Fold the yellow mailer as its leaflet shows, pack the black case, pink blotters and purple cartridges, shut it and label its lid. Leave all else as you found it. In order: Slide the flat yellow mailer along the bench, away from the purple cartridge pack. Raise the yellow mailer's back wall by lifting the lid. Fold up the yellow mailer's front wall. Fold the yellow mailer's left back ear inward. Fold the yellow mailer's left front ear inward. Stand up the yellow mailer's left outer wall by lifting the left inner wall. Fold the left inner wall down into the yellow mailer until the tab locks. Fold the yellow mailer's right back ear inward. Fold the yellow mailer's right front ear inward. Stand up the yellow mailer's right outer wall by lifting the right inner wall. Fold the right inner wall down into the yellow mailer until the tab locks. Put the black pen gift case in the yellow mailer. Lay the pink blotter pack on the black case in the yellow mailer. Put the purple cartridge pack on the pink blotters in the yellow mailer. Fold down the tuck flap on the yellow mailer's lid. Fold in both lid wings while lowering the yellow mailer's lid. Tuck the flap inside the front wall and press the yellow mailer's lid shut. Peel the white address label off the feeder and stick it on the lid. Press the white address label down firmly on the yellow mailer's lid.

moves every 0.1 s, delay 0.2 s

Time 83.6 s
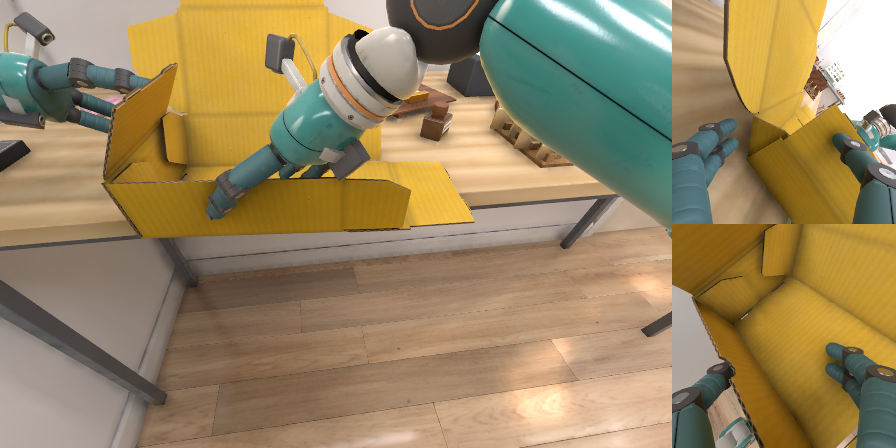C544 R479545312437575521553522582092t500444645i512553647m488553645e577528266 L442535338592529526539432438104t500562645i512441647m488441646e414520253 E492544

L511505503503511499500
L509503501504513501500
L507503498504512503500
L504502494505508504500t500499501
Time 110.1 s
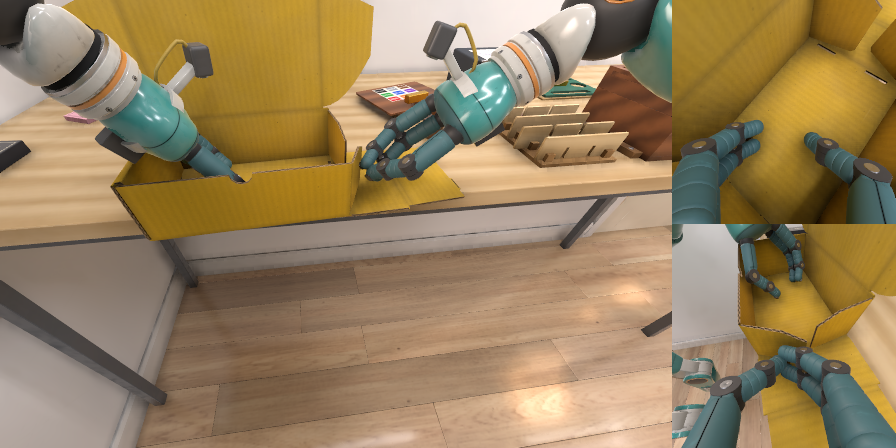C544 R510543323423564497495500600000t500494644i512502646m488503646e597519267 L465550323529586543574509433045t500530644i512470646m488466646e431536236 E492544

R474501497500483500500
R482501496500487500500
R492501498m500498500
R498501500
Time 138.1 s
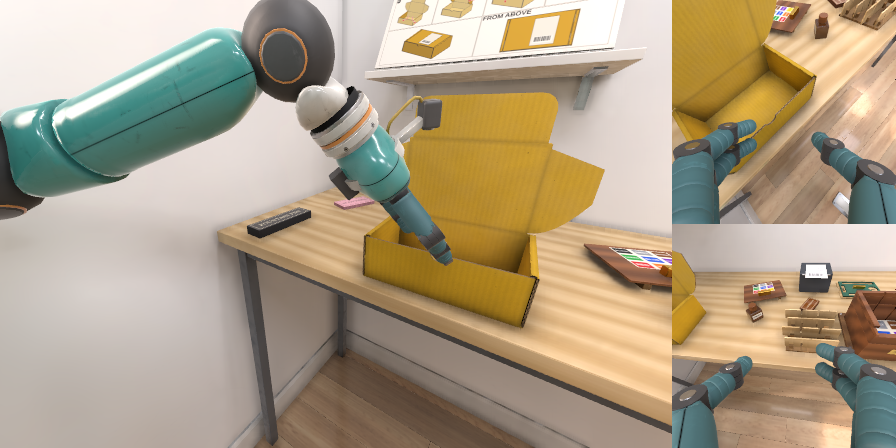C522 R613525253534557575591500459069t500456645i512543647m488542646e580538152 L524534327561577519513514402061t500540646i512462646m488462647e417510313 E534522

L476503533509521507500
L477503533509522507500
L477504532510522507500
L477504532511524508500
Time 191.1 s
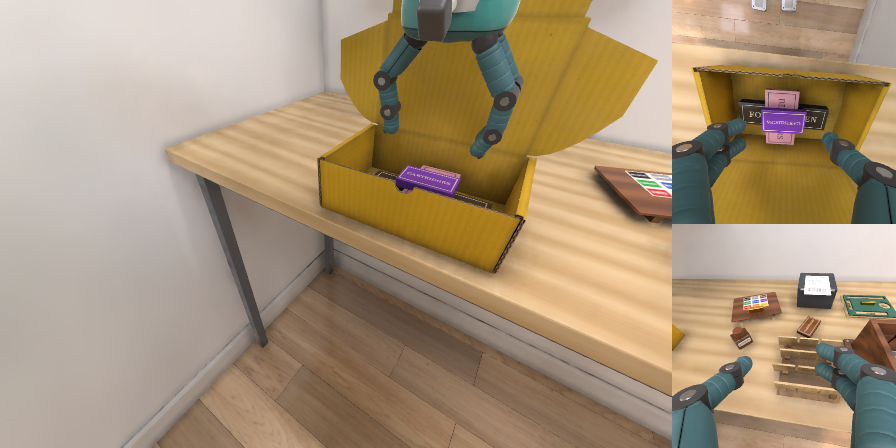C539 R612518256533557575591500459069t500456645i512543647m488542646e580531154 L527527325510599512415502552084t500551646i512450647m488450647e448486325 E534539

hold
L502503505499500501500
hold
hold
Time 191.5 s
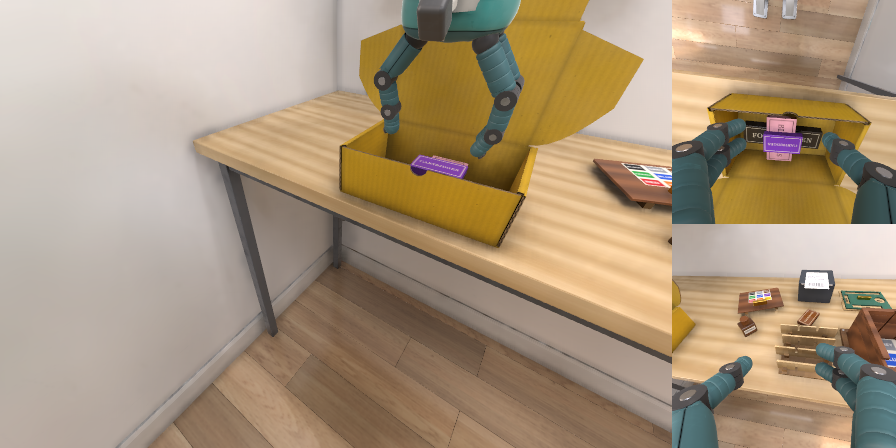C539 R612518256534557575591500459069t500456645i512543647m488542646e580531154 L527528325510599512415502552084t500551646i512450647m488450647e448486325 E534539

hold
hold
hold
R492493517501492498500t500504500i500497500m500497500 L489490503491491496500t500495500i500503500m500503500
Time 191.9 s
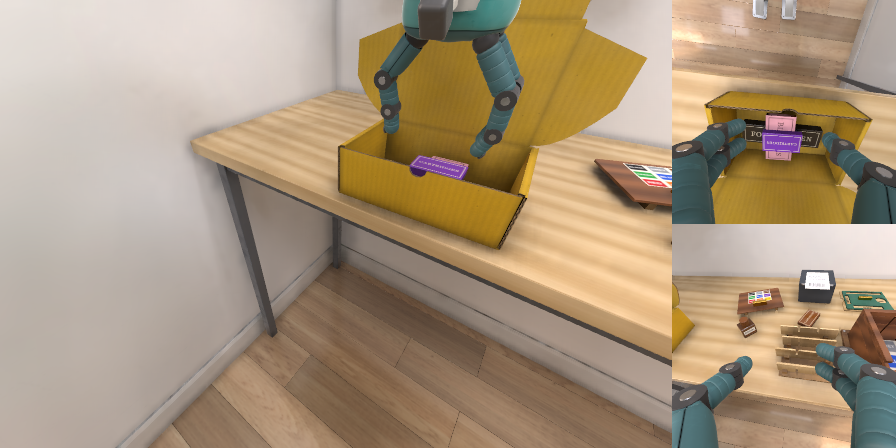C539 R612518256534557575591500459069t500456645i512543647m488542646e580532154 L527527325510599512415502552084t500551646i512450647m488450647e449486325 E534539

R484486533503484497500t500512500i500488500m500488500 L477479506481483492500t500486500i500512500m500512500
R480483541503480496500t500512500m500488500 L472475509478480490500t500487500
R480484541503479496500t500512500i500488500m500488500 L474478509478480490500t500492500i500512500m500512500
R481484541503478496500t500501500i500499500m500499500 L478478508478481491500t500494500i500512500m500512500
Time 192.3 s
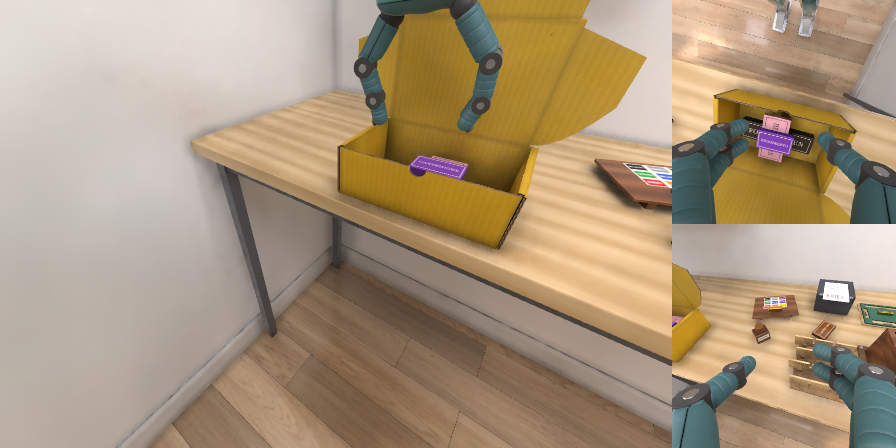C539 R607514267521554582597497477052t500465645i512534647m488534647e586530161 L519520327518598494407519533065t500541646i512459647m488459647e438486325 E534539

R481484540504478496500t500507499i500494499m500495499 L479478508479481491500t500489500i500512500m500512500
R481483540504478496500t500503500i500496500m500497500 L481478508481482492500t500488500i500511500m500512500
R481483540504478496500t500505500i500495500m500495500 L483479508482483492500t500495500i500505500m500505500
R481484540503478496500i500496500m500496500 L487481511482484493500t500498500i500501500m500501500
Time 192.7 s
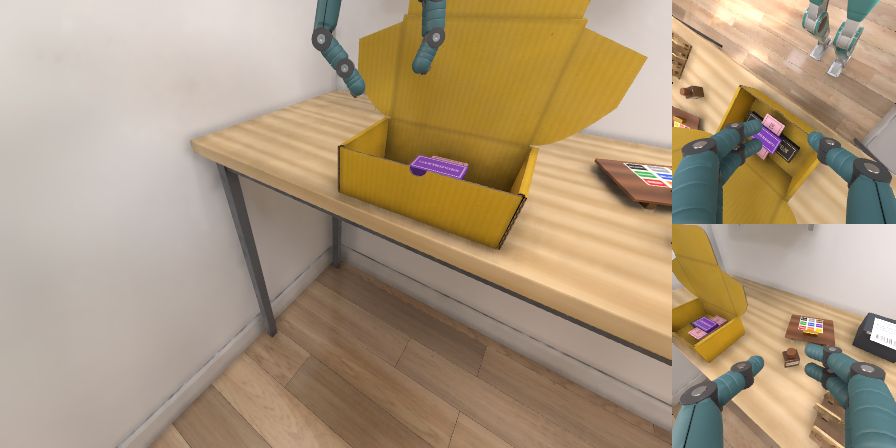C539 R598507284497549587599491509039t500472645i512528646m488528646e595524174 L511511330536589473407537497041t500530646i512472647m488472647e425487323 E534539

R481484541503478496500t500506499i500495499m500496499 L490482515483485493500t500495499i500504499m500504499
R481484541504478496500t500514496i500489497m500490498 L494481523483485493500t500496500i500502500m500502500
R480484541504478496500t500502500i500498500m500498500 L497482529483485493500t500495499i500504499m500504499
R480484541503478496500t500496501i500502501m500501501 L502482536483485493500t500499500i500499500m500499500
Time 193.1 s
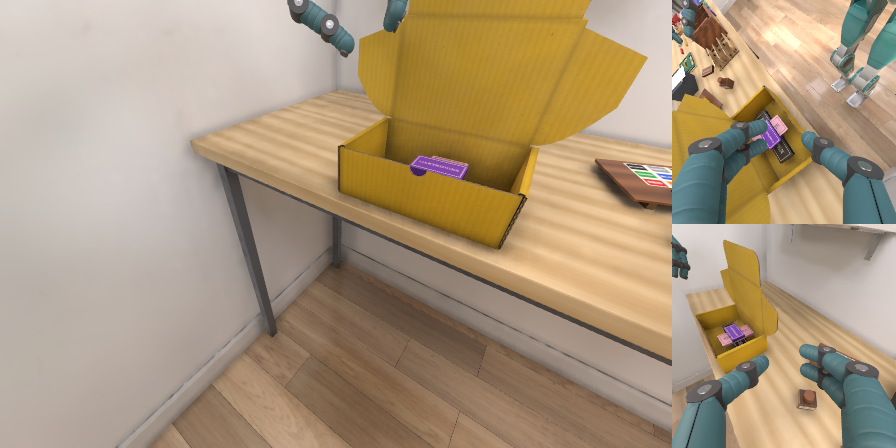C539 R589499301472546584591484539027t500479644i512522646m488523646e601517192 L506502336553576462415541466033t500525645i512476646m488476646e419487322 E534539

R481483541503478496500 L505482542484485493500t500501500i500500501m500500501
R481484541503479496500 L509483548484485493500i500499500m500499500
R480484540503480496500 L511484550485485493500
R482486537503482497500 L513487547486486494500
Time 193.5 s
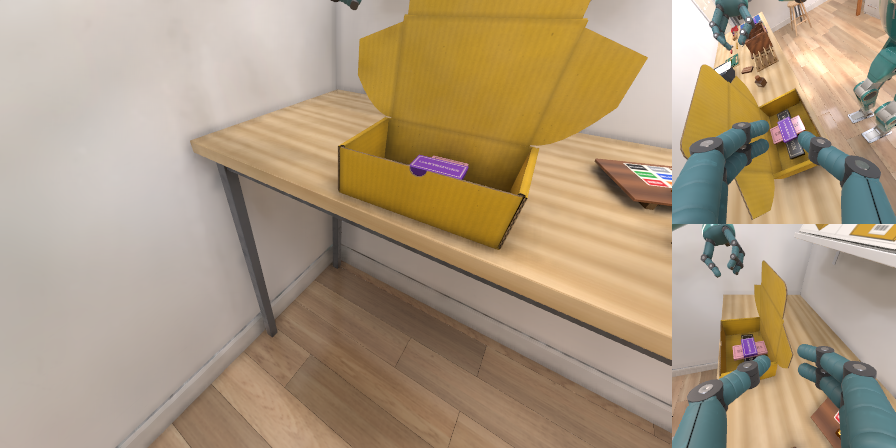C539 R580492319449545573573477565031t500476645i512523647m488523646e601507213 L509494354569559458430538439032t500525645i512476647m488476647e425485324 E534539

R485488532503485497500 L513488543488488494500
R488490526502488497500 L512490536491490496500
R494494514501493498500 L507495520495494498500
R498499504
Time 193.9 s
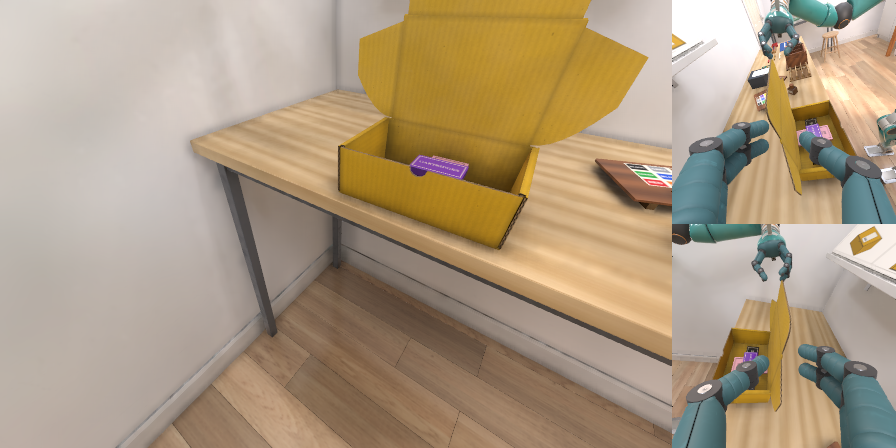C539 R573487332435545561554471579031t500475645i512523647m488524646e596494231 L514488372580545461445530422032t500525645i512476646m488476646e440477327 E534539

hold
hold
hold
hold
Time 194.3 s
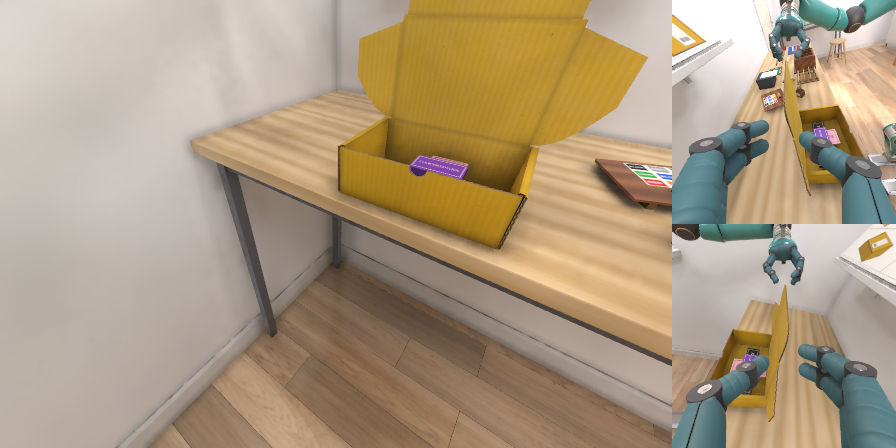C539 R572486333434545560552471580031t500475645i512524647m488524646e595493233 L515488374581544462447529420032t500525645i512476646m488476646e442476327 E534539

L500500501
hold
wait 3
Le505504499
Le509507498
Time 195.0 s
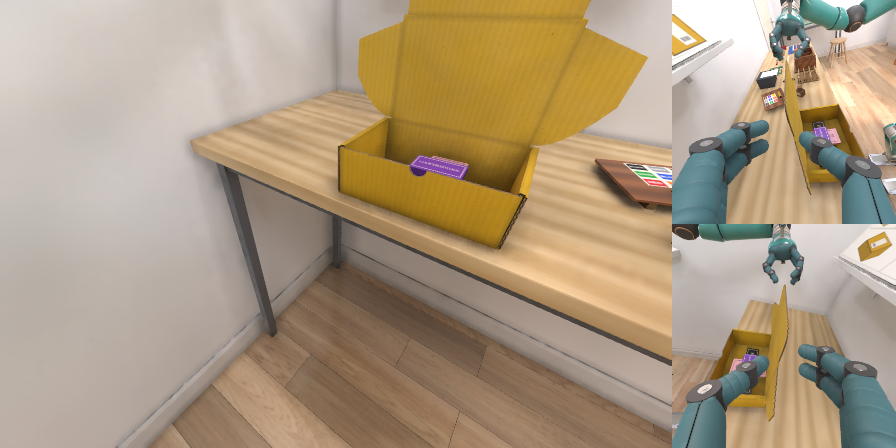C539 R573486333434545560553471580031t500475645i512524647m488524646e595493233 L515488374581544462447529420032t500525645i512476646m488476646e442476327 E534539

Le511508498
Le510507498
Le511506498
Le511505498
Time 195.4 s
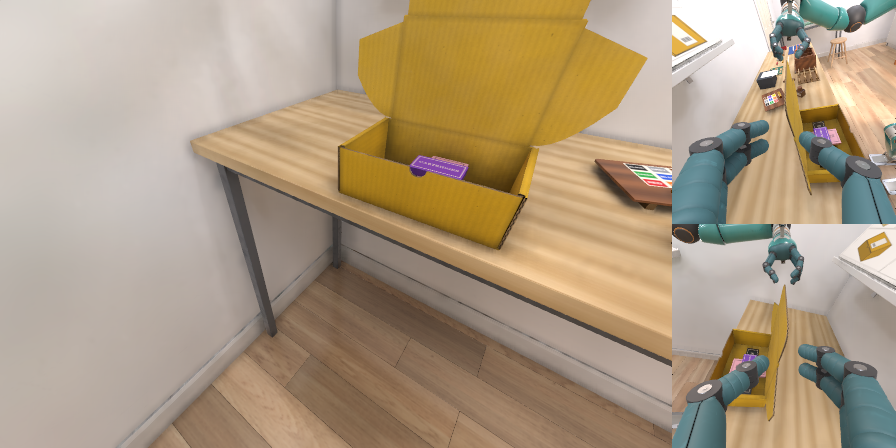C539 R573486333434545560553471580031t500475645i512524647m488524646e595493233 L515488374581544462447529420032t500525645i512476646m488476646e446479327 E534539

Le512504498
L501500500e512503498
Le510502498
hold
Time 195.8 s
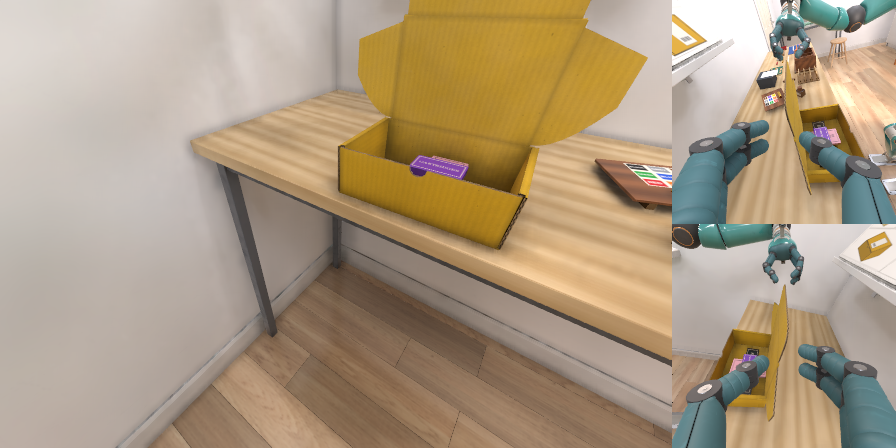C539 R572486333434545560553471580031t500475645i512524647m488524646e595493233 L514488374581544462447529420032t500525645i512476646m488476646e451481326 E534539

hold
hold
Re495504503
Re488508507
